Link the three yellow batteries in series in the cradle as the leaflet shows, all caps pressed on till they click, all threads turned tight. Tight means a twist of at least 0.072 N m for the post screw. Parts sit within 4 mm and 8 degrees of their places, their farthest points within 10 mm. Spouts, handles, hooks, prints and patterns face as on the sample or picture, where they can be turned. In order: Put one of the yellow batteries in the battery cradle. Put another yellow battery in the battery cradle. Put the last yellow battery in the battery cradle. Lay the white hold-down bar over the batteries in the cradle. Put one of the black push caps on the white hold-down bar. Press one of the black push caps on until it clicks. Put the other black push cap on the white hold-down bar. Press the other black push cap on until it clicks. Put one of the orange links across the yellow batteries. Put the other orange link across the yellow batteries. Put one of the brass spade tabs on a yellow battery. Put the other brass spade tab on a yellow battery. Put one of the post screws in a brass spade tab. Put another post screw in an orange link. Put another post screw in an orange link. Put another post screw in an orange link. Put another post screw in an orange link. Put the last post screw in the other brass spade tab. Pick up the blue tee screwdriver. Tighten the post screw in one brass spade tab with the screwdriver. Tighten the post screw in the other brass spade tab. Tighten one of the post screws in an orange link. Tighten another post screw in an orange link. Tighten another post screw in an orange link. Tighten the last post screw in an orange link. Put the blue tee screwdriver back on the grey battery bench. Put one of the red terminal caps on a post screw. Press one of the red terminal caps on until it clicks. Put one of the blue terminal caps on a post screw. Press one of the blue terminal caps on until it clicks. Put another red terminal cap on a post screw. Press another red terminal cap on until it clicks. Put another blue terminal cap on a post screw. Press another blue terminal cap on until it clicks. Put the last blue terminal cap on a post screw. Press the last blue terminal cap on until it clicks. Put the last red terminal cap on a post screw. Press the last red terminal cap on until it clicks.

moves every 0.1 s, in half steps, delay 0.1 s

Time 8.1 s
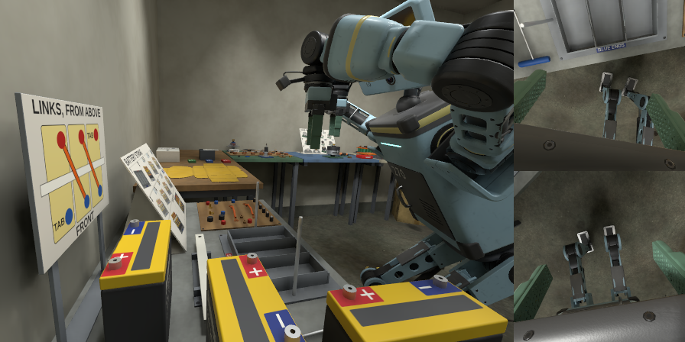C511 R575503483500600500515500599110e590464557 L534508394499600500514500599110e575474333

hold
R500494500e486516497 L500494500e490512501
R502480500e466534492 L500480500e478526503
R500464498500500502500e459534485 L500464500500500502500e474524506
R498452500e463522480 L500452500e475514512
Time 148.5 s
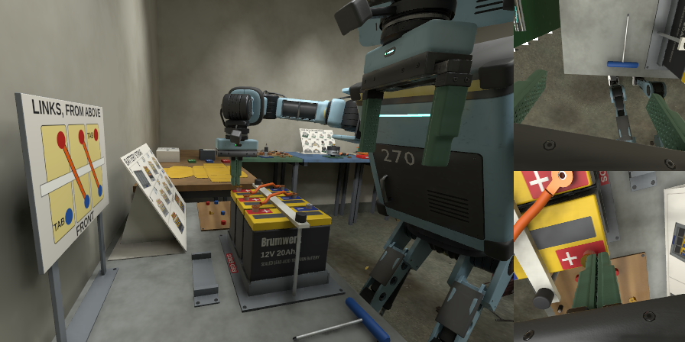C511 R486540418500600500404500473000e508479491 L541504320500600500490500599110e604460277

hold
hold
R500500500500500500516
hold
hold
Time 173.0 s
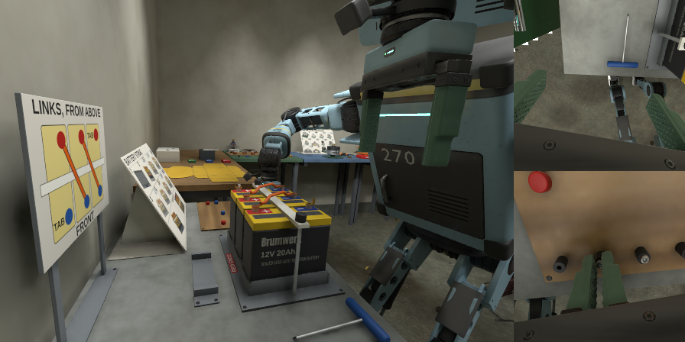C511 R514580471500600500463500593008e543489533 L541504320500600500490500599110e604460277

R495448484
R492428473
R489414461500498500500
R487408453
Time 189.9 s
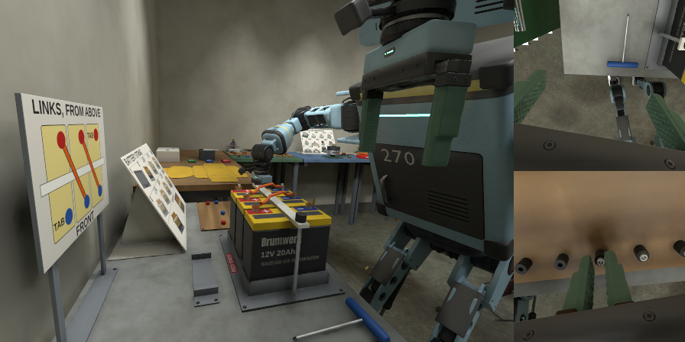C511 R507580494501600500463500593013e556487539 L541504320500600500490500599110e604460277

hold
hold
R500500500
R500500500500500500487
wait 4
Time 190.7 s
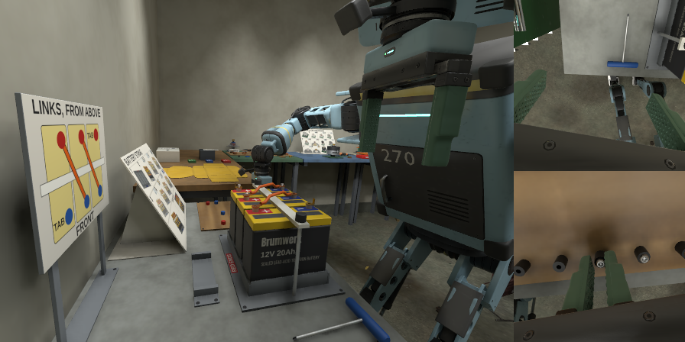C511 R507580494501600500463500593011e556487539 L541504320500600500490500599110e604460277

hold
hold
hold
R500488498
R500474494
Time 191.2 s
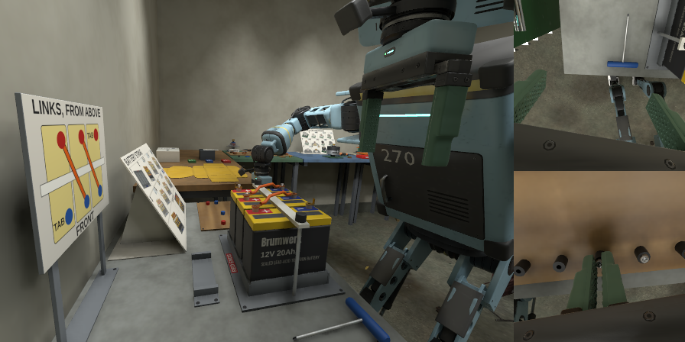C511 R507579493500600500463500593007e556486539 L541504320500600500490500599110e604460277

R503456480
R508440462
R511432449500500500500
R512430437e486504495
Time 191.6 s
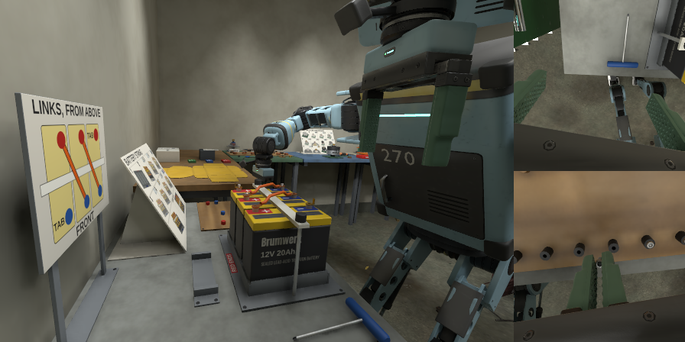C511 R509567486500600500463500593008e558486540 L541504320500600500490500599110e604460277

R513428429500498500500e475506490
R515428429e465502486
R515430429e455498479
R515430427
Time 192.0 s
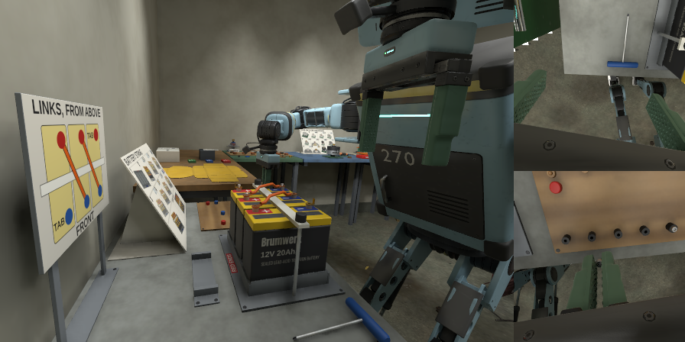C511 R512551471500600500462500593008e550486537 L541504320500600500490500599110e604460277

R515430427
R515432427500498500500
R515440425
R515450419
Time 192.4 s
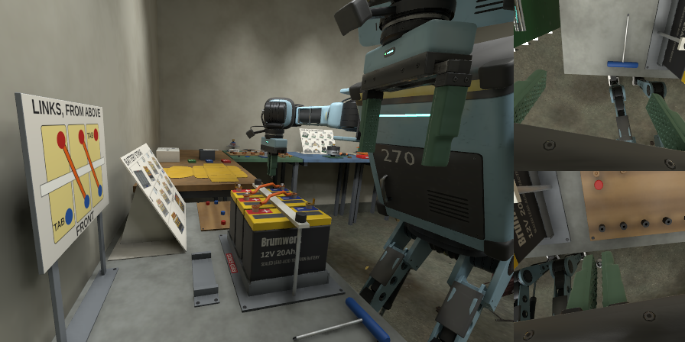C511 R516537454500600500461500592008e536484528 L541504320500600500490500599110e604460277

R520466411e419476429
R522480407498498498500e423474421
R522490403
R523498401
